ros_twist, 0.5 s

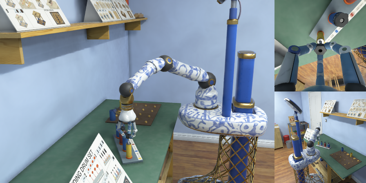R 447 472 147, 0 0 -100, -82 -58 0, 23, tips 0 -19 146, 17 10 146, -17 10 146. Base. Camera 43 1728 772, 26 -93 -28, -97 -26 -3

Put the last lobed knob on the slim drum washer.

twist: {linear: {x: 0.002, y: -0.003, z: -0.025}, angular: {x: 0.00, y: 0.00, z: 0.00}}
gripper: {position: 0.008}
thumb: {thumb_x: 0.000, thumb_y: 0.000, thumb_z: 0.000}
index: {index_x: 0.000, index_y: 0.000, index_z: 0.000}
middle: {middle_x: 0.000, middle_y: 0.000, middle_z: 0.000}
cmd_vel: {linear: {x: 0.000, y: 0.000}, angular: {z: 0.000}}
